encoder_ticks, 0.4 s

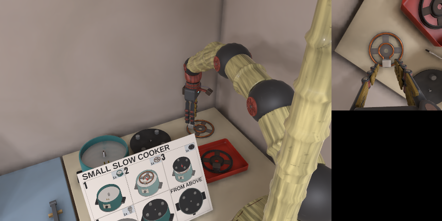R joints 15 63 16 46 0 55 -51, 803 -200 65, 0 0 -100, -59 80 0, 50. Torso joints 273. Base. Camera -181 456 976, 71 -37 -59, -48 -87 -4
2215,2765,2226,2567,2051,2679,1465,50,273,0,0,2048

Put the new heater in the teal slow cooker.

2214,2787,2226,2554,2051,2668,1463,50,273,0,0,2048
